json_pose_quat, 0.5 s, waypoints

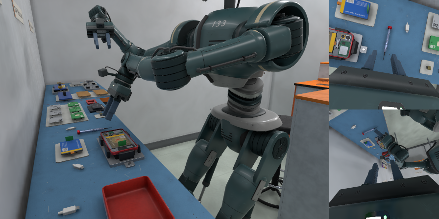R 411 -298 302, 9 75 -65, -99 13 1, 35. L 451 -137 56, 50 1 -87, 1 -100 0, 40. Base. Camera 592 629 290, -42 -86 -28, -90 44 -2
{"right": {"position": [0.411, -0.298, 0.302], "rotation": [0.310, -0.599, 0.684, 0.278], "gripper": 0.035}, "left": {"position": [0.451, -0.137, 0.056], "rotation": [0.003, -0.966, -0.003, -0.258], "gripper": 0.040}, "base": [0.000, 0.000, 0.000]}

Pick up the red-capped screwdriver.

{"right": {"position": [0.410, -0.298, 0.302]}, "left": {"position": [0.453, -0.138, 0.046], "rotation": [0.000, -0.966, -0.001, -0.257]}}
